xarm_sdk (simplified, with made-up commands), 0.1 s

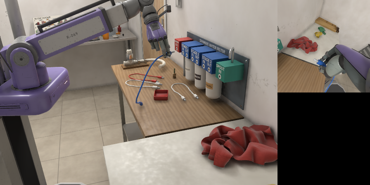R 612 85 1110, 23 8 -97, 16 -99 -4, 9, tips 16 37 121, 24 62 122, 6 61 123, -8 29 65, -17 31 57. Base. Camera 593 -971 1415, -9 91 -41, 100 7 -6
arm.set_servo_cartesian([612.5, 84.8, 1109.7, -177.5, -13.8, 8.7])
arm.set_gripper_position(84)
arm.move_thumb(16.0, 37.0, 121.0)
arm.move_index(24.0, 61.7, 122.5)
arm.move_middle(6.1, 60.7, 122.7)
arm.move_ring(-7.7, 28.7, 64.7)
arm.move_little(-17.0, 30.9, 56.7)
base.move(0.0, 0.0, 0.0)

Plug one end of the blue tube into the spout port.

arm.set_servo_cartesian([642.0, 68.5, 1067.5, -179.3, -6.4, 9.0])
arm.set_gripper_position(0)
arm.move_thumb(17.9, 55.8, 113.0)
arm.move_index(22.0, 52.7, 120.4)
arm.move_middle(5.3, 50.1, 117.5)
arm.move_ring(-7.9, 28.9, 63.7)
arm.move_little(-16.6, 31.0, 57.3)
base.move(0.0, 0.1, 0.0)
